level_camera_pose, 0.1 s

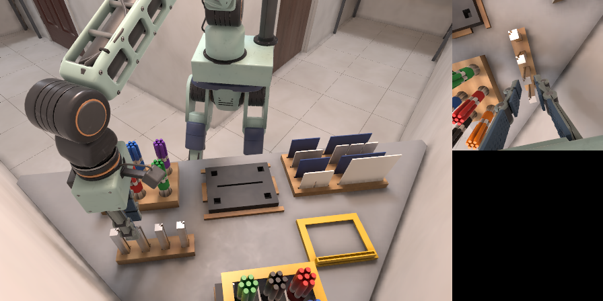R -186 478 251, 0 100 0, 12 0 -99, 28. Base. Camera 625, 0 73 68, 100 0 0
R454620313500600500512500401028 B500500500

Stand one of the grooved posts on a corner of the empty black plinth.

R454619313500600500512500401028
